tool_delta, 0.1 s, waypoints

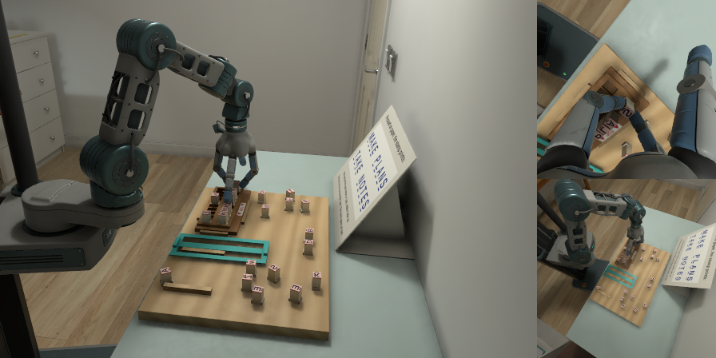R -75 563 1144, 0 100 0, 99 0 -12, 16, tips 0 -17 157, 119 0 142, 0 18 157, -118 0 143. Base. Camera 635, 1 43 90, 100 -3 0

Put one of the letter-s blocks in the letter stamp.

R500500503500500500496t500502500i500500500m500498499r499500499 B500500500
